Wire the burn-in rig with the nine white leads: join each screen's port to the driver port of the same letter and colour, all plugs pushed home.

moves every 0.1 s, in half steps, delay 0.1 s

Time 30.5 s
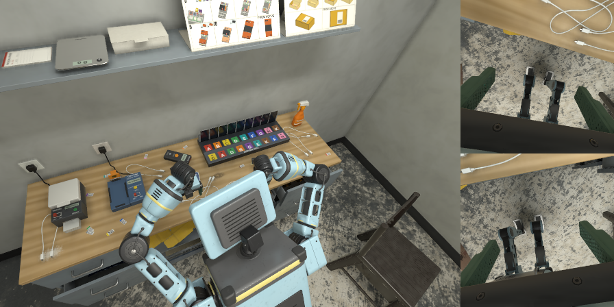C551 R547747389500600500589500546110e618722401 L468738373500600501589499545110e429716314

hold
R500496500e495506507 L500496500e499504506
R502484498e482516518 L502484498e496510515
R500472498e476512521 L502470498e498498516
R500460500e483488510 L500460500e503474506
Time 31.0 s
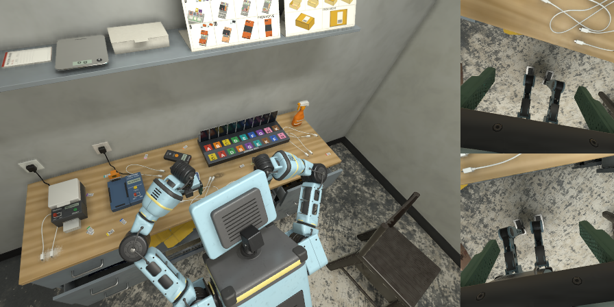C551 R547744388500600500589500546110e616723403 L468736372500600501589499545110e429716315

R502450500e494464499 L500450500e508456497
R502444500502500500500e497452492 L502442498e511450495
R500446500e499450490 L500446500502500502500e509452495
R498456500e501456492 L500456500e507456495
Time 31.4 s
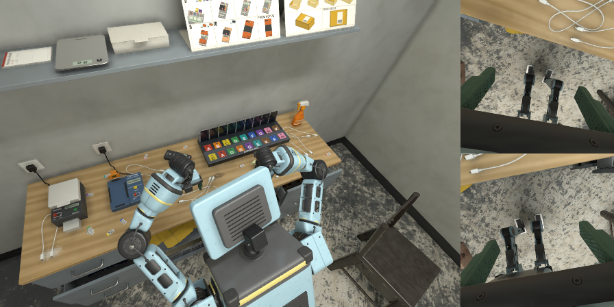C551 R547733388500600501589500546110e614717403 L468724372500600501589499545110e431708316

R498460500e501460494 L500460500500500500500e505460495
R500460500e501460494 L500462502e506460497
R500458500e503458494 L500458502e505458495
R500458500e503460494 L500458500e505456495
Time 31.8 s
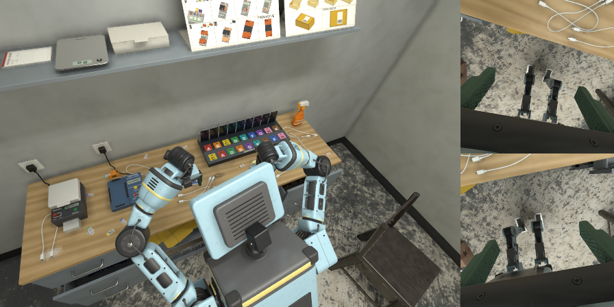C551 R547724388500600501589500546110e614707401 L468715372500600501589500545110e432699315

R500458500e503458494 L500458500e505458495
R500460500e503460494 L498460500e506460497
R500464502e501464496 L498462502e506462497
R500474502e504468498 L498474502e501466496
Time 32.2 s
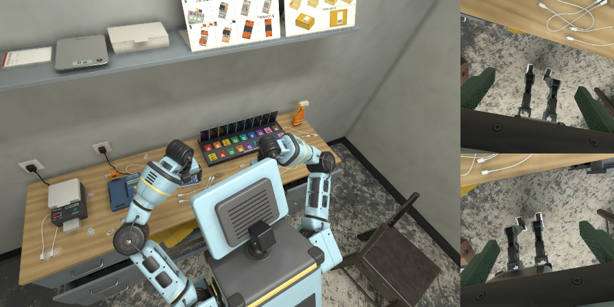C551 R547714388500600501589500546110e614698400 L468705372500600501589500545110e434689314

R498486502498500500500e504478500 L500488502e498478498
R498498502 L498498502498500498500e498494500
hold
L500500500500500500500
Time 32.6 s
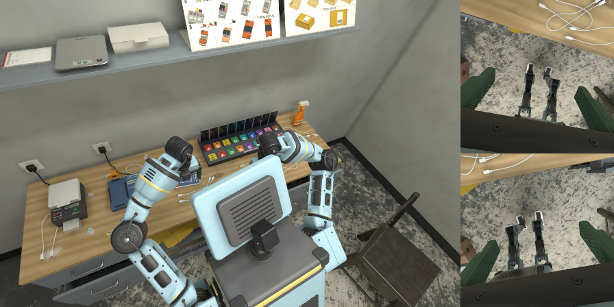C551 R547712389500600500589500546110e615693400 L467704373501600500589499545110e434685314

L502496498
hold
hold
L502500500500500498500
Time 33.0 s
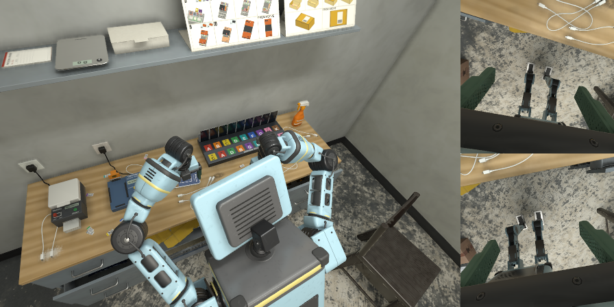C551 R547712389500600500589500546110e615694400 L468703373500600501589499545110e434685313

L508500501501498496500
L512500502503496492500
L517500504502494488500
L523502505504494485500e495500495
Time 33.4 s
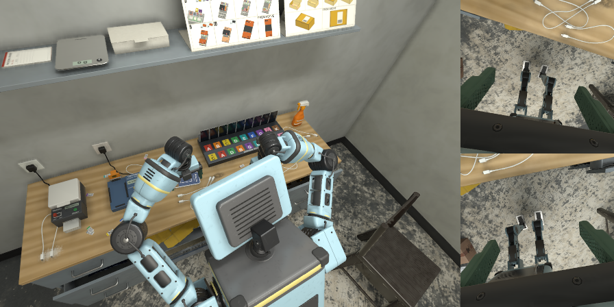C551 R547712389500600500589500546110e615694400 L470703373505600502588495547110e433685313

L529502506504492481500e495498491
L533500506503488477500e493502493
L537496505505488473500e491504493
L543492505504486469500e489506491
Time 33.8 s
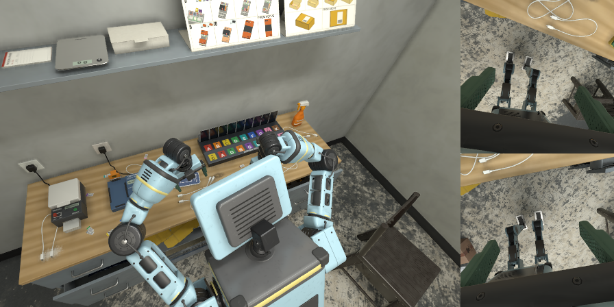C551 R547712389500600500589500546110e615694400 L476704374520598505583480553110e432686312

L547488504502482466500e489506491
L551484506499480462500e489508491
L553478505497478458500e487510490
L555470503494476454500e485512490
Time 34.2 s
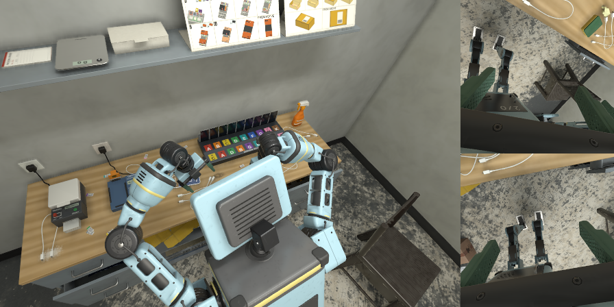C551 R547712389500600500589500546110e615694400 L487701375544589510566460563110e429687310

L555462503492476451500e484510488
L553454503487474447500e484512486
L549444504483470444500e484512484
L543436505478470440500e482514484
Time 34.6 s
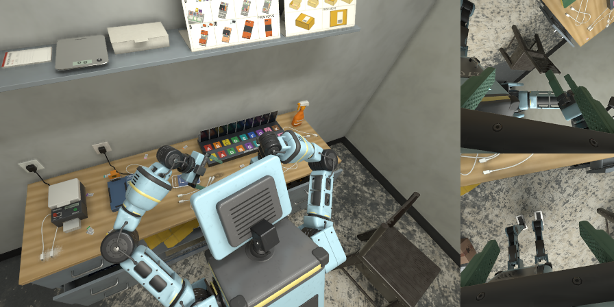C551 R547712389500600500589500546110e615694400 L499692376572568515534447577110e426689308

L535428506474470437500e482514482
L525422507470470435500e482514482
L512418513464470434500e482516482
L500414516459470429500e481516480
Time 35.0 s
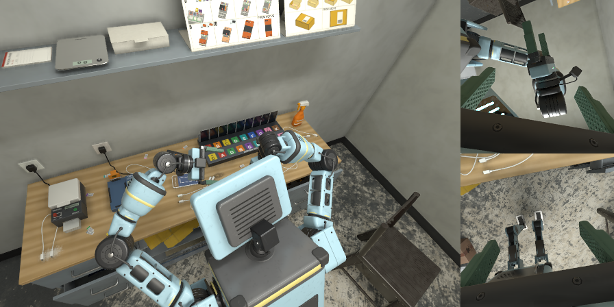C551 R547712389500600500589500546110e615694400 L506675377592532523491460591110e423692304

L487416522455472427500e481518478
L471418526452472425500e483514480
L455424530450474426500e483514478
L440434536446476424500e483516476
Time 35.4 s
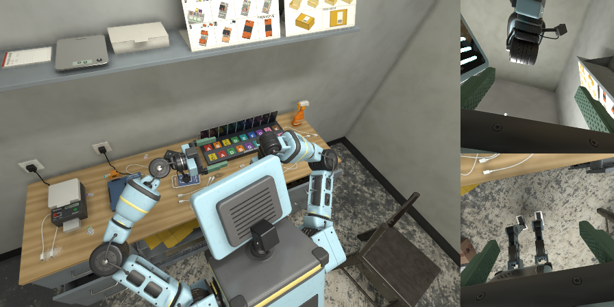C551 R547712389500600500589500546110e615693400 L501657382591492540461508592110e419695300

L428446539446478422500e485514478
L418462540444478420500
L408478542444478420500
L402496542444480420500
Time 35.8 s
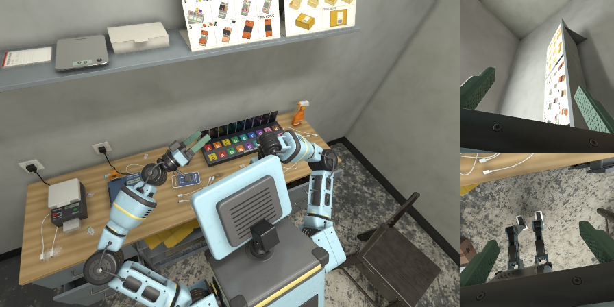C551 R547712389500600500589500546110e615694400 L485647391569465563471566569110e415698295

L398514539443480418500
L398534535444478420500
L401550527444478422500
L403564518446476424500
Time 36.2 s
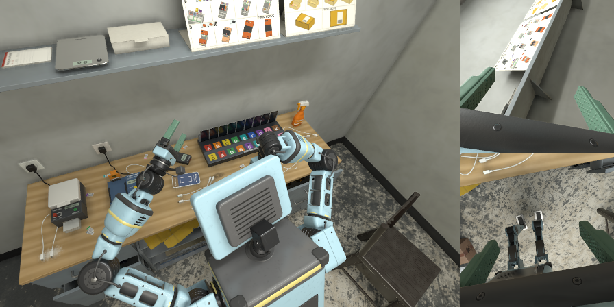C551 R547712389500600500589500546110e615694400 L463651399535466587514594530110e412701289

L408578507448474426500
L417588498449474430500
L424594487451472434500
L432598474452470437500e494502467
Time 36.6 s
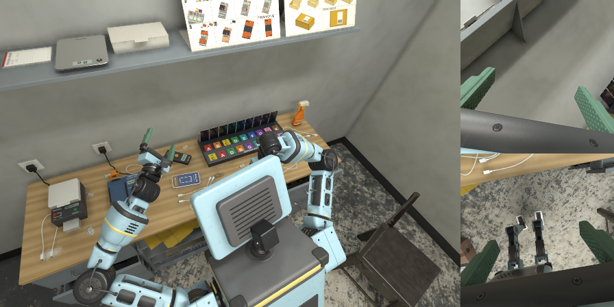C551 R547712389500600500589500546110e615694400 L443669401506493600561579502110e410704283

L441602463452470441500
L454600453455470447500
L461600448456468451500
L471596441456468453500
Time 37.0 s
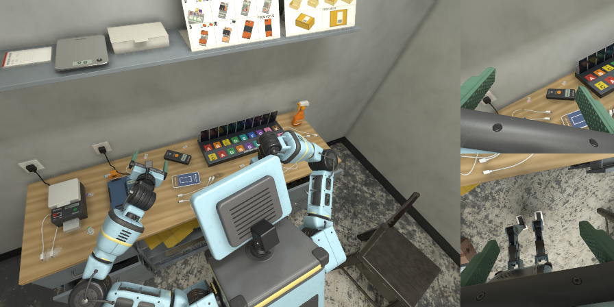C551 R547712389500600500589500546110e615694400 L431691392488529595589545497110e408706276

L477592432458470457500
L485586427459470463500
L491578427460472467500
L495570426462474470500
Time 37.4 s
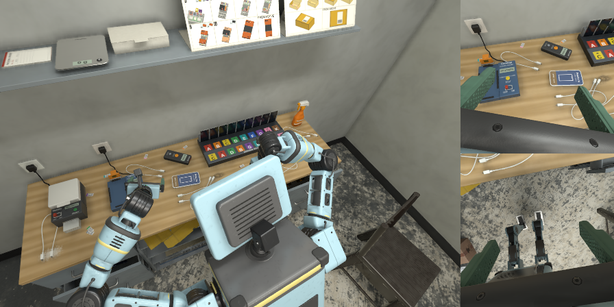C551 R547712389500600500589500546110e615694400 L427711377482562577598516510110e407708271

L499560426465474474500
L501552427465476478500
L503544431467478480500
L504538433470480484500
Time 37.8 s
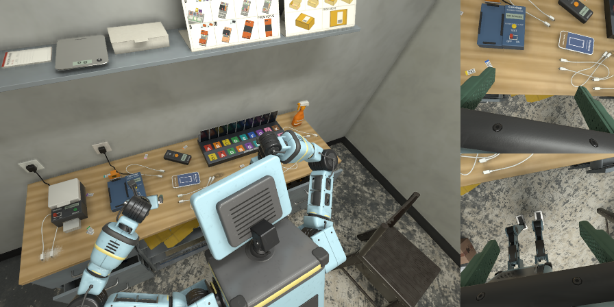C551 R547712389500600500589500546110e615694400 L426724361484583554596502526110e407709267

L504532439474482487500
L503526445476486489500
L504522451479488491500
L503516459481488494500
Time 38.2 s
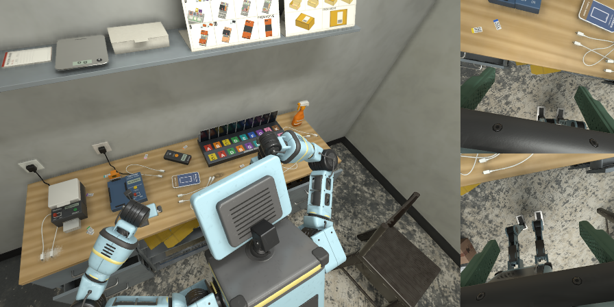C551 R547712389500600500589500546110e615694400 L427731348487593535592499539110e407711264

L504512467485490496500
L503508473489494495500
L501506480492496497500
L501504490
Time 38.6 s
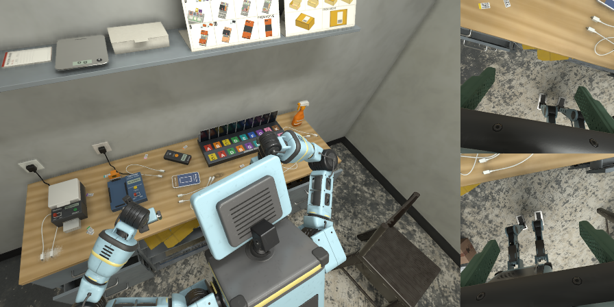C551 R547712389500600500589500546110e615694400 L428733341488596525590500544110e407711262

L500502496
hold
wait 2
B503502500
B510507499
